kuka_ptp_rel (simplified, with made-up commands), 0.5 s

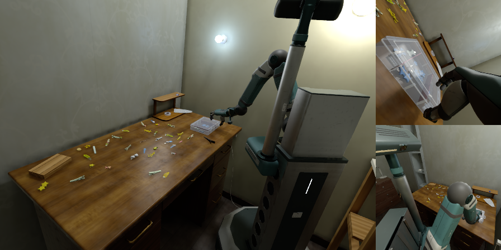R joints -34 23 136 -39 -23, 484 287 796, 47 3 -88, 56 76 33, 61, tips 15 9 125, 21 85 125, 4 85 125. Torso joints 484. Base. Camera -823 637 1342, 91 -10 -41, -8 -99 8

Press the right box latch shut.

PTP_REL {A1 -0.15, A2 2.36, A3 -0.89, A4 -1.40, A5 0.07}
GRIP(61.0)
